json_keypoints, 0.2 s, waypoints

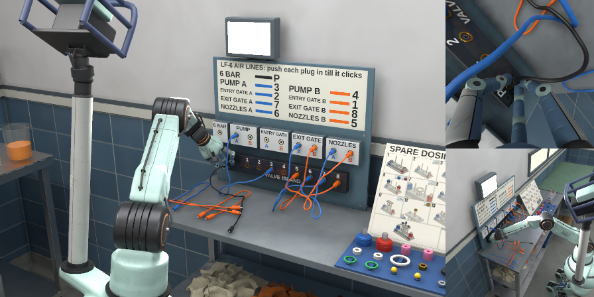R 633 360 961, 62 -12 -77, -28 89 -36, 5, tips 0 -22 145, 4 1 148, -5 1 148. Base. Camera -728 -995 1677, 67 67 -32, 70 -71 -3
{"arm": {"points": [558.4, 374.3, 1053.9, 636.8, 348.8, 965.8, 629.9, 371.1, 956.8], "thumb": [0.0, -22.3, 145.0], "index": [4.2, 0.7, 148.0], "middle": [-4.9, 0.6, 148.4]}, "base": [0.0, 0.0, 0.000]}

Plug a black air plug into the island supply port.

{"arm": {"points": [560.5, 374.3, 1053.8, 645.2, 329.2, 973.8, 626.0, 390.9, 948.7], "thumb": [0.0, 9.8, 125.2], "index": [-38.1, -22.3, 100.3], "middle": [38.4, -22.2, 99.8]}}
